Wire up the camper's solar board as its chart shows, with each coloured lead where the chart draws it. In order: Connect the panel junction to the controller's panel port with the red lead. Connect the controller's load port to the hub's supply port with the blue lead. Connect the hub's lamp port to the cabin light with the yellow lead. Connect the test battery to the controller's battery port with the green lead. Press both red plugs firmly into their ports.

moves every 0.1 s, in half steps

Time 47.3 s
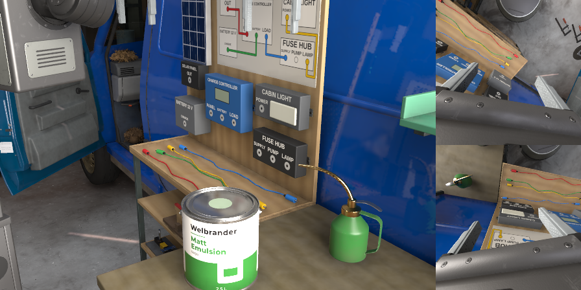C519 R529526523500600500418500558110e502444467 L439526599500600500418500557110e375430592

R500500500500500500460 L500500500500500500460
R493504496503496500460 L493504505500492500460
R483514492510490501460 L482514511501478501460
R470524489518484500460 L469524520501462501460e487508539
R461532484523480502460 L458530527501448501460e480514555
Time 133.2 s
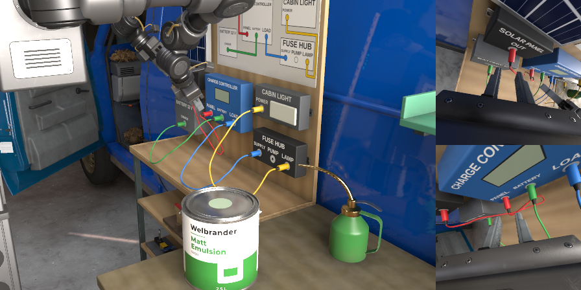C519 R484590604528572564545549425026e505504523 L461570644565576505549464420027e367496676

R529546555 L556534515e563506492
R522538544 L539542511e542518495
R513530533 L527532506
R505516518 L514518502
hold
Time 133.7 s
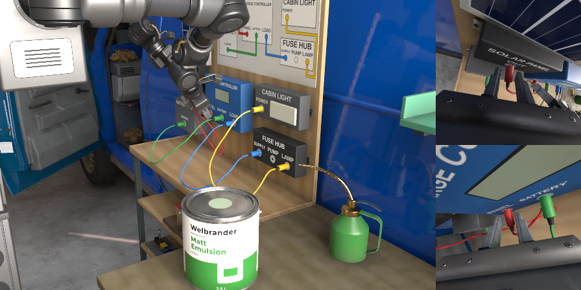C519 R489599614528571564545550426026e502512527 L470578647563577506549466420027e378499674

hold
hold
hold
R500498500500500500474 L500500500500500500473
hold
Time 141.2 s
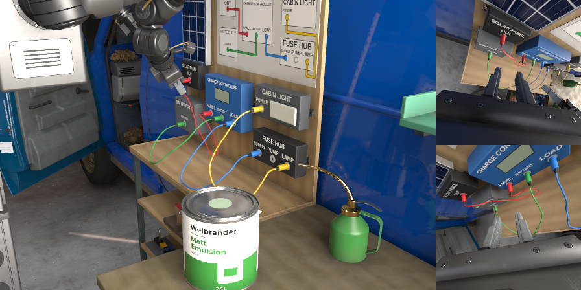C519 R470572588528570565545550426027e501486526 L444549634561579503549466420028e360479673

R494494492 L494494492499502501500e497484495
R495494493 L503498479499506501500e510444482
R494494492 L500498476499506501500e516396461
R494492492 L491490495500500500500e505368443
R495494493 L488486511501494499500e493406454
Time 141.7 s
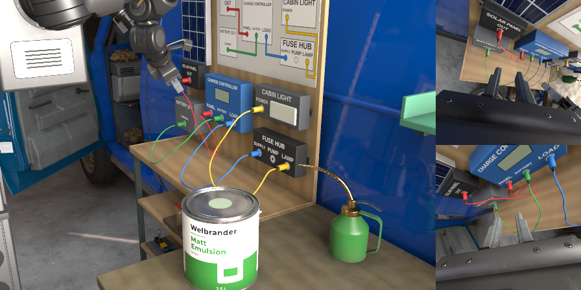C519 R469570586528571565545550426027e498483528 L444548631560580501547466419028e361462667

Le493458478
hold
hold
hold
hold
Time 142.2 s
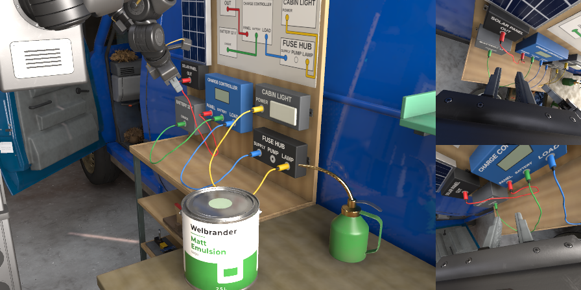C519 R468570586528571565545550426027e498483529 L442547633561579503549466420028e360457664

R500498494
R498498493
hold
R500500500
hold
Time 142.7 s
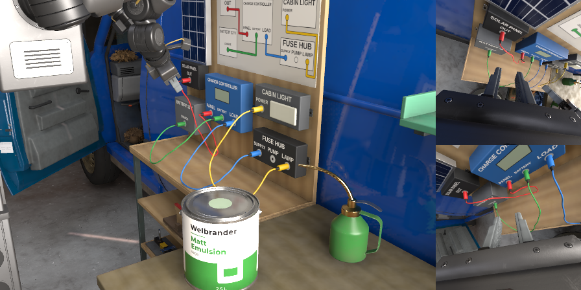C519 R468570585528571565545550426027e498482529 L442547632561579503549466420028e360457664

hold
hold
hold
hold
hold
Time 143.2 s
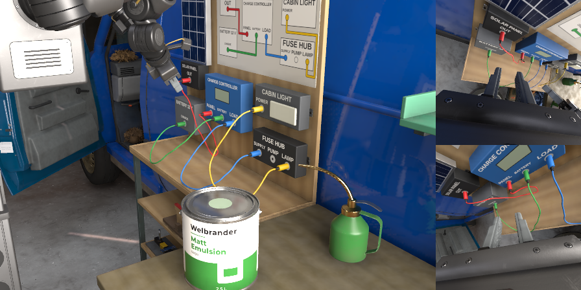C519 R468570585528571565545550426027e498482529 L442547632561580503549466420028e360457664

hold
hold
hold
hold
hold
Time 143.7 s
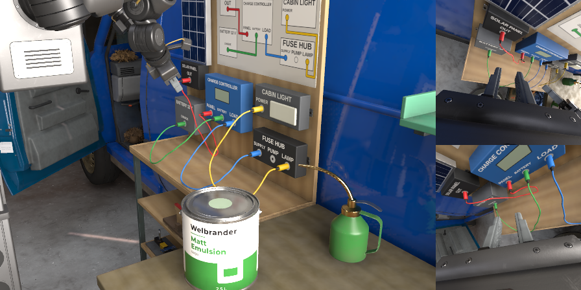C519 R468570585528571565545550426027e498482529 L442547632561580503549466420028e360457664

hold
hold
hold
hold
hold
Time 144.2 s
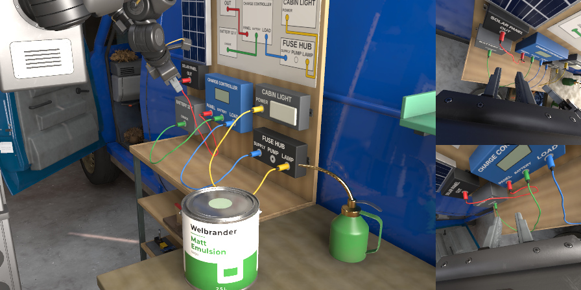C519 R468570585528571565545550426027e498482529 L442547632561580503549466420028e360457664

done
